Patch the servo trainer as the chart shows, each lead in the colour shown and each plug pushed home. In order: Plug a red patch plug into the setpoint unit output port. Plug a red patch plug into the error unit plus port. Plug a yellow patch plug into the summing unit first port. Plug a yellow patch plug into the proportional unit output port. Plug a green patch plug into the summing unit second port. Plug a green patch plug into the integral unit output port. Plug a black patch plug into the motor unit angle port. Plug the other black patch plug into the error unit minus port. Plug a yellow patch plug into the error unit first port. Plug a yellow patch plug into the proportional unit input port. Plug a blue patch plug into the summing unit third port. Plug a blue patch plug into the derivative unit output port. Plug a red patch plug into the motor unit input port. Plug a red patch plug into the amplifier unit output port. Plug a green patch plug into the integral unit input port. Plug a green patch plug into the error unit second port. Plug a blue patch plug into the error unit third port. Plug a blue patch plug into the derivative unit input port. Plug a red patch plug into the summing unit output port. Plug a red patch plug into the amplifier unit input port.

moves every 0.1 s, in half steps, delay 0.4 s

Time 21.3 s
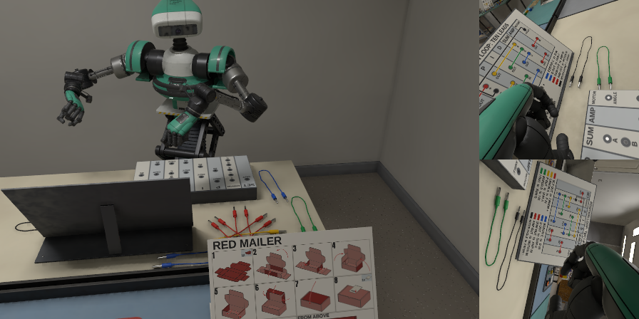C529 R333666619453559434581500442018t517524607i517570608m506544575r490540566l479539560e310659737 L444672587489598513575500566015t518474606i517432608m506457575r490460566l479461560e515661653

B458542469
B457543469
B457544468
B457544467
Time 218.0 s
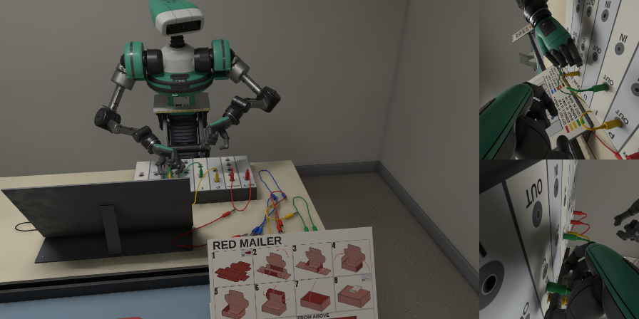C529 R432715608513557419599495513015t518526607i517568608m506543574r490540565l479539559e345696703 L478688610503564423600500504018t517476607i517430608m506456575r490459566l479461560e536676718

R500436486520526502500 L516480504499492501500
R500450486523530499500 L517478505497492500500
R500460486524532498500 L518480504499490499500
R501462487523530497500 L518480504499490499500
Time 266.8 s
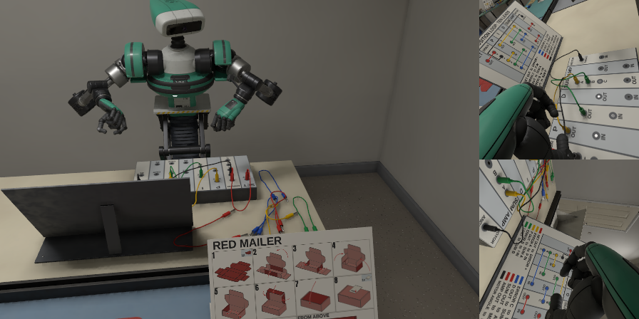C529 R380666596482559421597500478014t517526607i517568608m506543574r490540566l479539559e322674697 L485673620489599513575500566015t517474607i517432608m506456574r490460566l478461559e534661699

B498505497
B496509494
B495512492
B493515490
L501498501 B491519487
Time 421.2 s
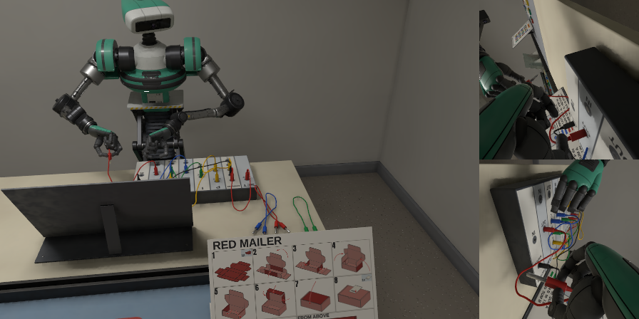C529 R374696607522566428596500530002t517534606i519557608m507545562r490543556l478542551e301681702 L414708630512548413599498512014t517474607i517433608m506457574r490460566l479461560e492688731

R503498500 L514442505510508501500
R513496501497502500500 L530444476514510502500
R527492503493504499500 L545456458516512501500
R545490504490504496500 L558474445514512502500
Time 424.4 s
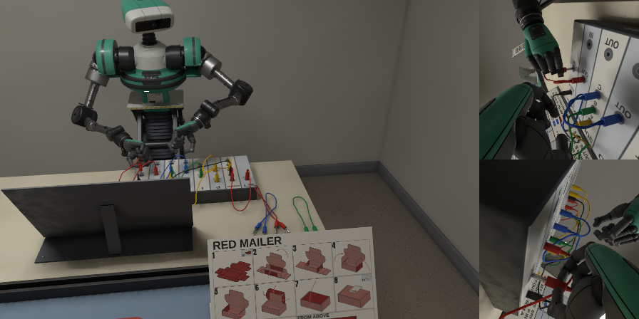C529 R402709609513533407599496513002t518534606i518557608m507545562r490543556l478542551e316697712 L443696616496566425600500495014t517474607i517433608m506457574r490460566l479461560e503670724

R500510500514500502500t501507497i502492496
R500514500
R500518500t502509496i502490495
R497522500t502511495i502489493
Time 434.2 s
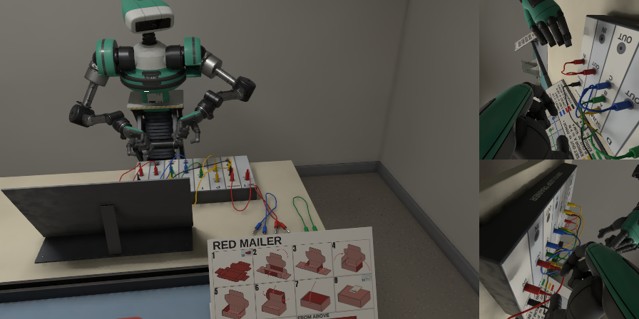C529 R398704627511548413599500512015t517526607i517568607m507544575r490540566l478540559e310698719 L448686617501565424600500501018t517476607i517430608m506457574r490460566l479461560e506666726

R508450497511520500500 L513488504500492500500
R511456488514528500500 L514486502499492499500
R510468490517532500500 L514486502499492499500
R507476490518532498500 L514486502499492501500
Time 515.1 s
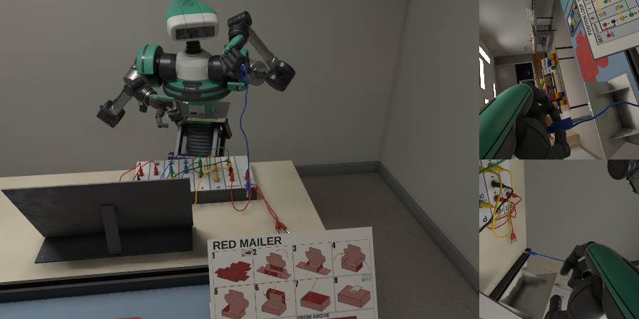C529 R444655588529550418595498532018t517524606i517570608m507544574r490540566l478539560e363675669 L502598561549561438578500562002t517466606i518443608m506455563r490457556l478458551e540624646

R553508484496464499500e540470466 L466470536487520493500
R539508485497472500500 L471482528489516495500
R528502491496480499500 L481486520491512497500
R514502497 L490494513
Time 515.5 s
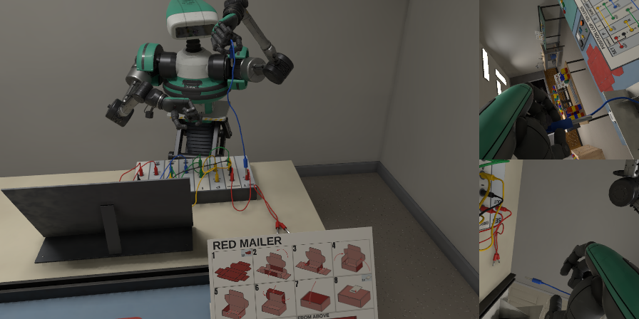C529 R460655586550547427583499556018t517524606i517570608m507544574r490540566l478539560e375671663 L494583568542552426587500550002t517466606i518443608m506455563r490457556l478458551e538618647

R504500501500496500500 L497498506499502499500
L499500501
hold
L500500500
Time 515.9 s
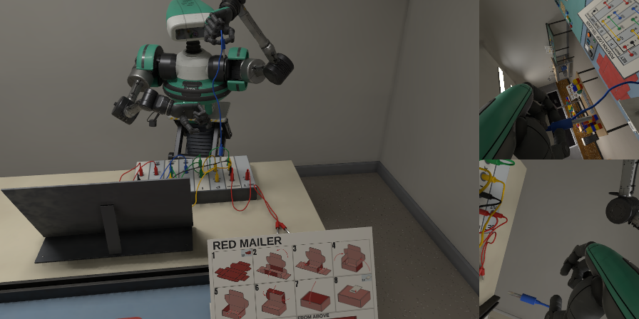C529 R470657583565544438569500573018t517524606i517570608m507544574r490540566l478539560e383666657 L488578574535544417592500539002t517466606i518443608m506455563r490457556l478458551e539619647

hold
hold
hold
hold
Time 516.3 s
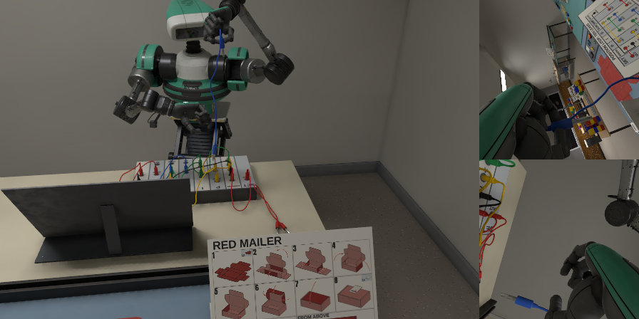C529 R471657583566544440567500574018t517524606i517570608m507544574r490540566l478539560e384666657 L487578574534543417592500538002t517466606i518443608m506455563r490457556l478458551e539619647

hold
hold
hold
hold
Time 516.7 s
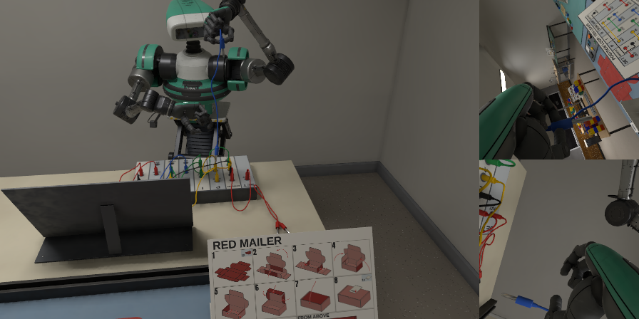C529 R471657583566544439568500574018t517524606i517570608m507544574r490540566l478539560e384666657 L488578574534544417592500538002t517466606i518443608m506455563r490457556l478458551e539619647

hold
hold
hold
hold
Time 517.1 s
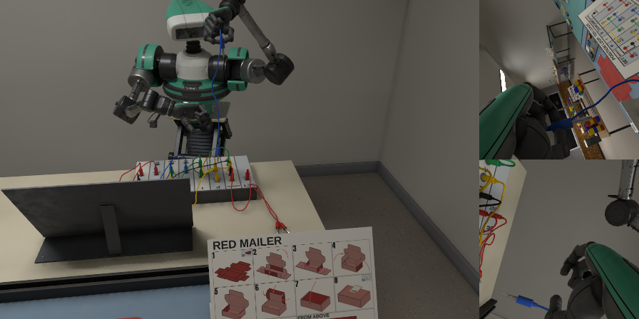C529 R471657583566544439568500574018t517524606i517570608m507544574r490540566l478539560e384666657 L488578574534544417592500538002t517466606i518443608m506455563r490457556l478458551e539619647

hold
hold
hold
hold
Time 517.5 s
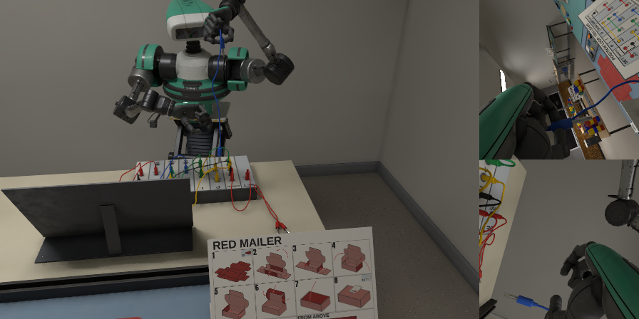C529 R471657583566544439568500574018t517524606i517570608m507544574r490540566l478539560e384666657 L487578574534544417592500538002t517466606i518443608m506455563r490457556l478458551e539619647

hold
hold
hold
hold
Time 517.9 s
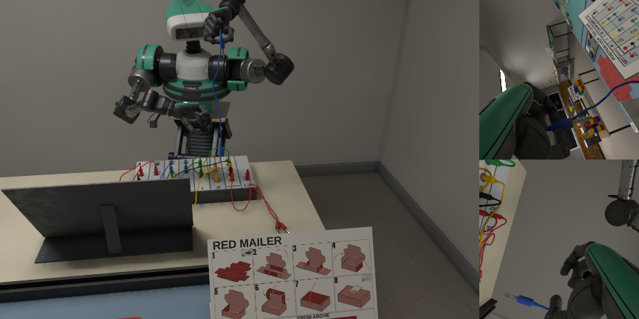C529 R471657583566544439568500574018t517524606i517570608m507544574r490540566l478539560e384666657 L487578574534544417592500538002t517466606i518443608m506455563r490457556l478458551e539619647

hold
hold
hold
hold
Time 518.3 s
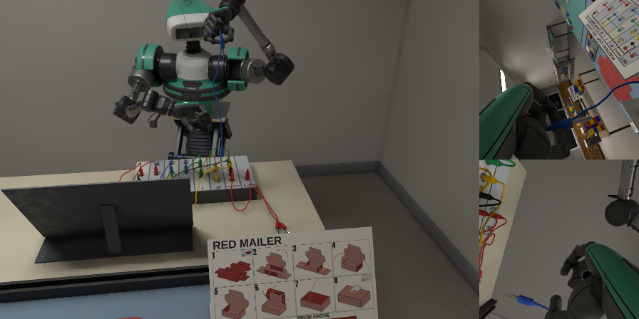C529 R471657583566544439568500574018t517524606i517570608m507544574r490540566l478539560e384666657 L488578574534544417592500538002t517466606i518443608m506455563r490457556l478458551e539619647

hold
Li502509495
hold
hold
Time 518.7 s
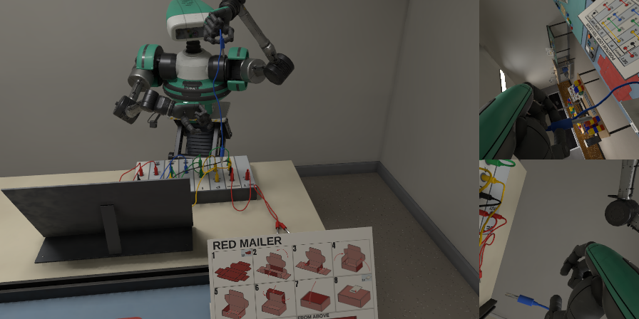C529 R471657583566544439568500574018t517524606i517570608m507544574r490540566l478539560e384666657 L488578574534544417592500538002t517466606i518443608m506455563r490457556l478458551e539619647

hold
hold
R507500496500508500500t500498500i500502500
R512500490500516500500t499494500i499506499
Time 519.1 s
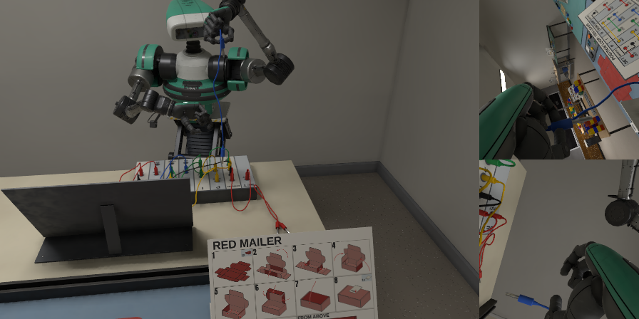C529 R471657583566544439568500574018t517524606i517570608m507544574r490540566l478539560e384666657 L488578574534544417592500538002t517466606i519443607m506455563r490457556l478458551e539619647

R521502487497522500500
R528504482497528500500
R531502479499532499500i500501500
R531502479499534499500
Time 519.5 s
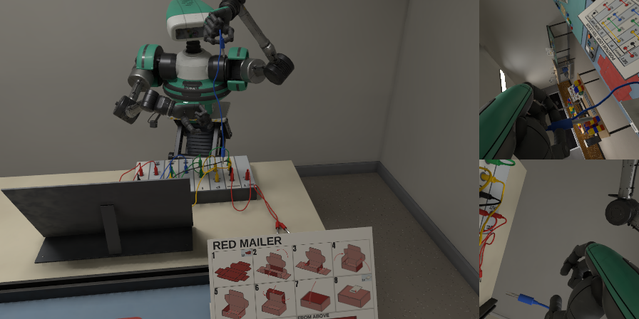C529 R471657583565544438569500572019t517523606i517571608m507544574r490540566l478539560e384666657 L487578574534544417592500538002t517466606i519443607m506455563r490457556l478458551e539619647

R529502478497534500500
R529502478497534500500
R532502478500534500500
R531502479499532499500
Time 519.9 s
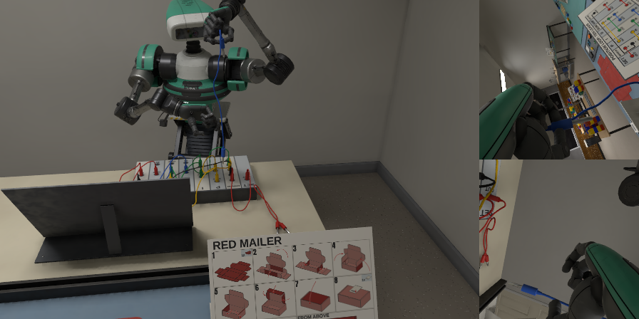C529 R476658578552543426582501558027t516518606i516576607m507544574r490540566l478539560e385667657 L488578574534544417592500538002t517466606i519443607m506455563r490457556l478458551e539619647

R525502482497526500500
R518500487497520500500
hold
R501498499500504500500
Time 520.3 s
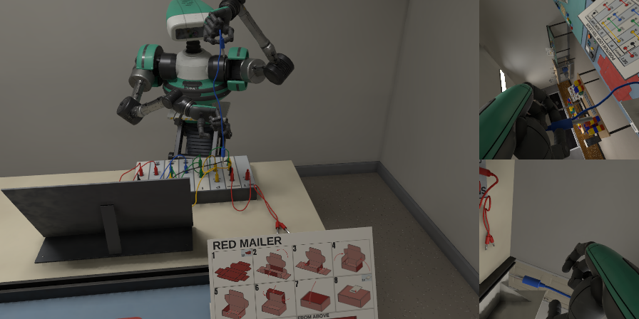C529 R482658573532543415593501536027t516518606i516576607m507544574r490540566l478539560e389666657 L487578574534544417592500538002t517466606i519443607m506455563r490457556l478458551e539619647

hold
hold
R501510496t501502500i500498500
R503522491502500504500e500494497
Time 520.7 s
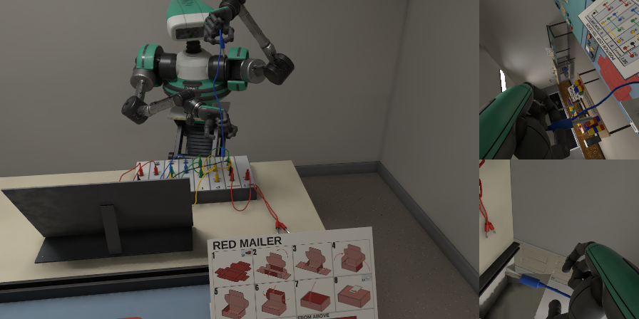C529 R485659570520542411598501522027t516518606i516576607m507544574r490540566l478539560e394665656 L488578574534544417592500538002t517466606i519443607m506455563r490457556l478458551e539619647

R502538486502500507500t501507498i501493498m500500498r500500498l501500498e500486494
R504544482503500508500t500502500i500499500m499500500r499500500l501500500e498480493
R502540483504500507500t500505499i501494499m500500499r500500499l500500499e501482493
R503528489503500506500t500498501i500501501m500500501r500500501l500500501e503488494
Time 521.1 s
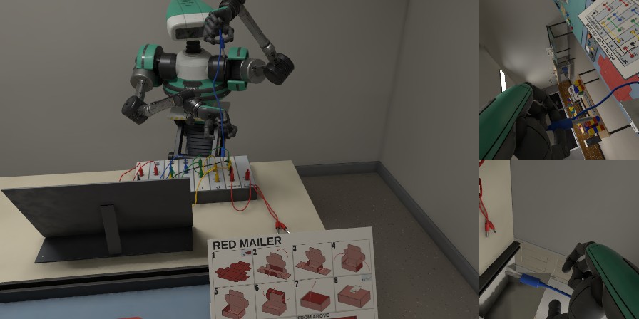C529 R485659570519542411598501522026t516518606i516576607m507544574r490540566l478539560e394666656 L487578574534544417592500538002t517466606i519443607m506455563r490457556l478458551e539619647

R500514494t500501500i500497500e501494499
Rt500498501i499503501
hold
hold
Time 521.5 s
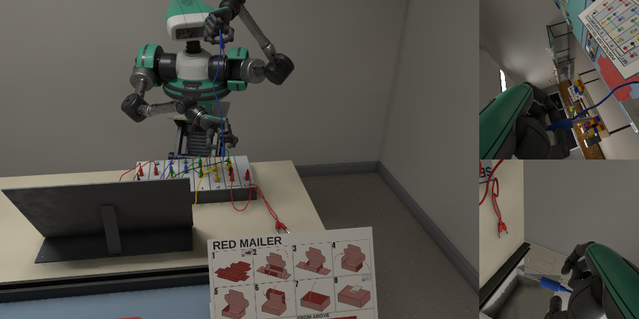C529 R486668566517545412597506521019t516523606i517571607m506544573r490540565l479539559e394662655 L488578574534544417592500538002t517466606i519443607m506455563r490457556l478458551e539619647

hold
R504498493t500503500i500497500 Lt500493497i501508495
R505496489t501505500i501495500e507482493 Li501507496
R505494489e504478493 Lt500494497
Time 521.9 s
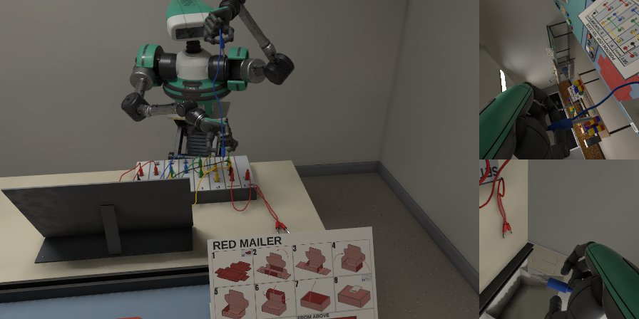C529 R486670565516545412597507522020t516522606i517572607m506544574r490540566l479539560e394661655 L487578575534544417592500538002t517466606i519443607m506455563r490457556l478458551e539619647

R501496493i501495500e500482494 Lt501494498
Ri500495500 Lt501495498
R499498499t500501500i500495500 Li501506497
Rt500503500i500495500
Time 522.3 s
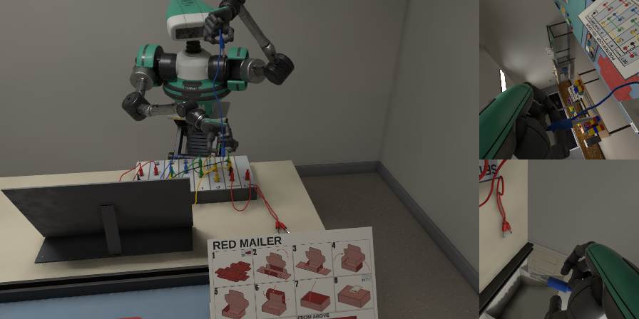C529 R487669564516545412597507522017t517524606i517570607m506544574r490540566l479539560e395660654 L487578574534544417592500538002t516466607i519443607m506455563r490457556l478458551e539619647

Rt500504500i501495500
Rt500504500i500495500
Rt500504500i500495500
Rt500503500i500495500
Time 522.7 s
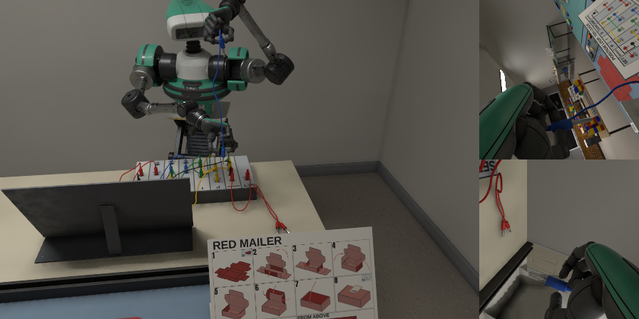C529 R487669563516545412597507521011t517527607i518563608m506544574r490540566l479539560e395658653 L487578574534544417592500538002t516467607i519443607m506455563r490457556l478458551e539619647

Rt500500499i500498499
Rt501504497i501495497m500500498r500500498l500500498
Rt501509495i502492494m500500497r500500497 L497502500
Rt501510495i502491494m500500497r500500497l501500497 L487516502500506500500
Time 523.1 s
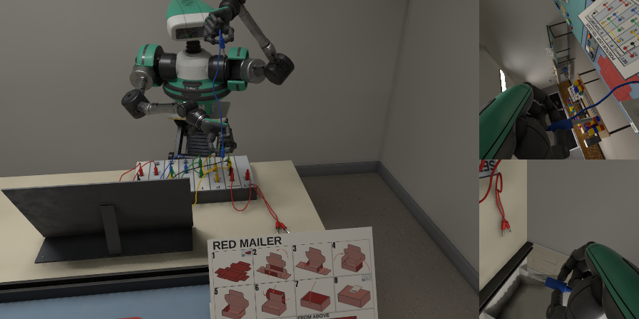C529 R487669563516545412597507522004t517532607i518558608m506544574r490540566l479539560e395658653 L488578574534544417592500538002t516467607i519443607m506455563r490457556l478458551e539619647

R497500503t501510495i502489494m500500497r500500497 L476534502500512500500
R482500508m500500497r500500497l501501498 L463558501500516500500e520538502
R459500514500502500500m500500497r500500497l501500498 L455576501500520500500
R431502520500504500500m500500497r500500497l500500498 L452588501500522500500
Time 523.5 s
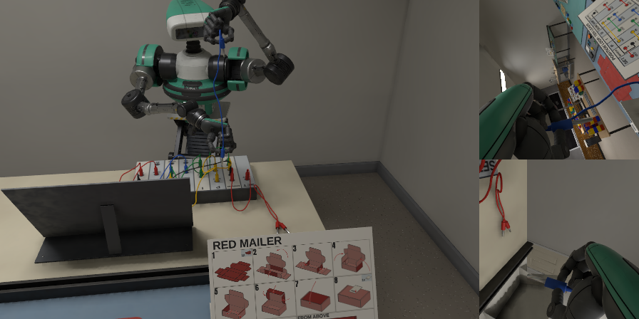C529 R487669563516545412597507522002t518533606i519557607m506544572r490540564l478539558e395658653 L487578574534544417592500538002t516467607i519443607m506455563r490457556l478458551e539619647

R412502527500504497500 L453590503500522500500t501493497
R403502530500504497500m500500497r500501497l500500498 L458592504500522500500t501494497i501505497
R403500527501506499500e420526535 L463594504500520500500
R403500524500506500500 L468596502501518501500
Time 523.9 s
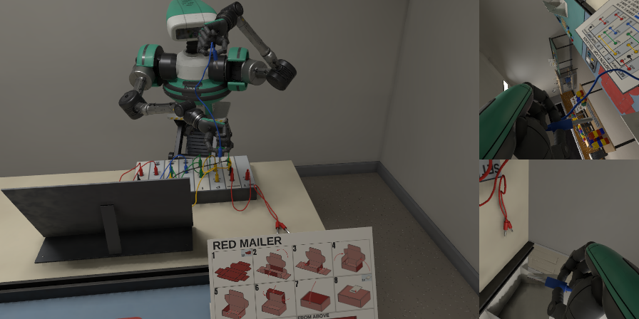C529 R481669565515545412598507521001t518534606i519557608m506544568r490540560l479540555e386660655 L479592575523544413597500525002t516467607i519443607m506455563r490457556l478458551e543629647

R403500521500506500500i502488494m500501498r499501499l500501499 L472596501501518501500
R402500520500506500500 L472598501500518500500
R400500521501506499500 L472598501500518500500
R400500521500506497500r500502499l500501499 L475600501500518500500e518536522
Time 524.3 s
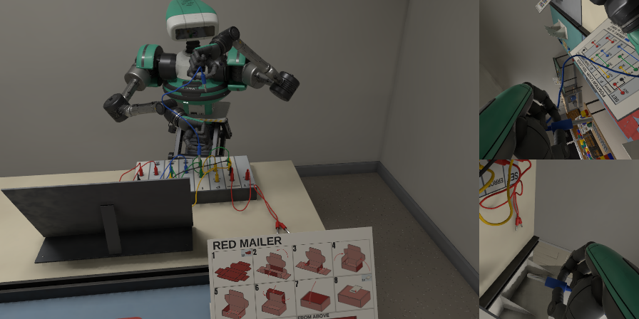C529 R463670570513545412598506518001t518534606i519557608m506544565r490541557l479540553e373665659 L470610575511543411599500512002t516467607i519443607m506455563r490457556l478458551e547638649

R403500521500508497500 L477600501500518500500
R403500521500508497500 L482600502500516500500
R403500521500510497500 L482600502500516500500
R403502521500512497500 L483600500500514500500
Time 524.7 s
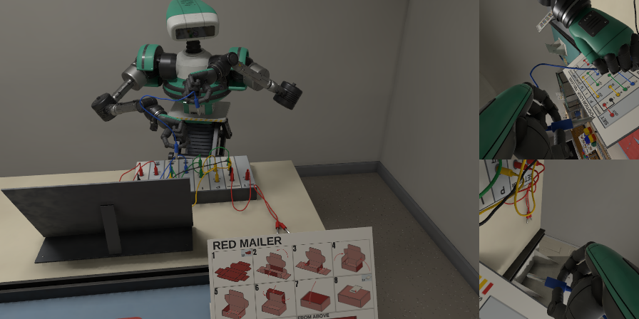C529 R442670575510545411599505513001t518534606i519557608m506545563r490542557l478541552e357667669 L464631575499544410600500499002t516467607i519443607m506455563r490457556l478458551e550649653

R410502520500514497500 L484598499500514500500
R435502513500516497500 L489580500500512500500
R463502507500516497500 L493558502501508499500
R486500503500510497500 L497530500
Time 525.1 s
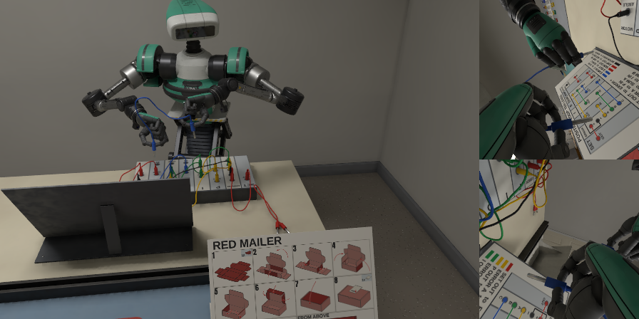C529 R422670579505544410600503508001t518534606i519557608m506545563r490543556l478542551e343666681 L459652576488544411599500487002t516467607i519443607m506455563r490457556l478458551e553656658

R496500502 L500510500500502500500
L500500500
hold
hold
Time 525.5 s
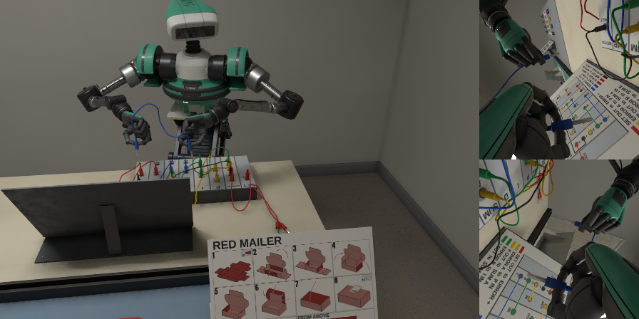C529 R407670582497544410600501497001t518534606i519557608m506545563r490543556l478542551e336665690 L456669576481544412598500479002t516467607i519443607m506455563r490457556l478458551e554662661

Rt501511494i503487493
hold
hold
hold
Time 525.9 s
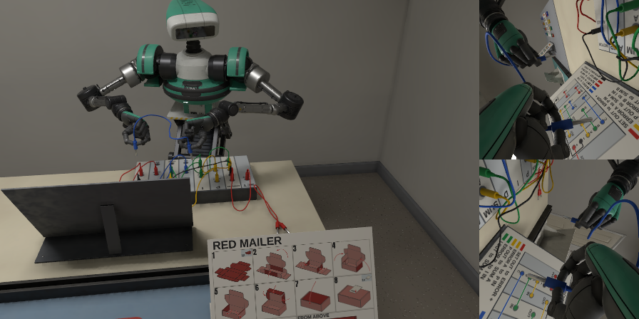C529 R407671582496544410600500495001t518534606i519557608m506545563r490543556l478542551e336665690 L456671576480544412598500478002t516467607i519443607m506455563r490457556l478458551e554662661

Li500505499
B499500501
B492499505
B480498512
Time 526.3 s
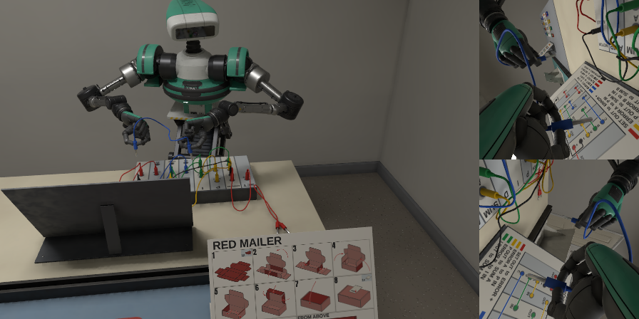C529 R407671582496544410600500495001t518534606i518556608m506545563r490543556l478542551e336665690 L456671576480544412598500478002t516467607i519443607m506455563r490457556l478458551e554662661

B467497519
B456496526
B446494531
B440493535
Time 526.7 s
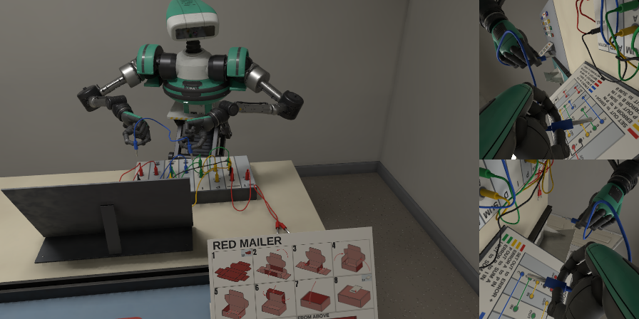C529 R407671582496544410600500496001t518534606i518556608m506545563r490543556l478542551e336665691 L456671576481544412598500479003t516467607i518443608m506455563r490457556l478458551e554662663

B437493538
B436493539
B437493537
B442494534
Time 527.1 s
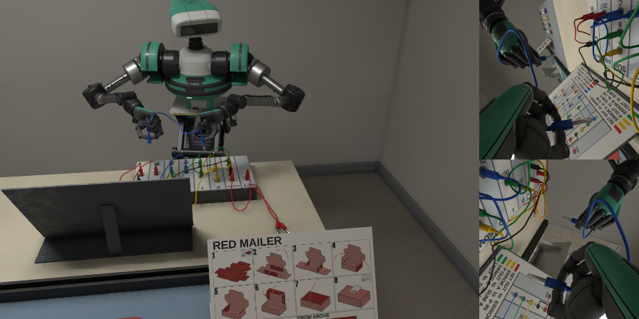C529 R418671598503544410600500503001t518534606i518556608m506545563r490543556l478542551e339665700 L468671595487544411599500486003t516467607i518443608m506455563r490457556l478458551e559662688

B450495530
B460496524
B471497517
B484498509
